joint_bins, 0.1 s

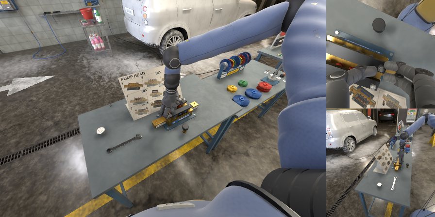R joints 110 40 -120 124 -68 4 45, 624 -199 105, 0 0 -100, -57 82 1, 14, tips 0 -20 158, 15 17 160, -15 17 160. Torso joints 720. Base. Head -15 46. Camera 134 -27 696, 67 -18 -72, -26 -97 0

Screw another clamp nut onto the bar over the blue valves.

130 127 125 128 130 129 91 25 128 128 128 128 128 128 128 128 128 127 128 128 128 128 128
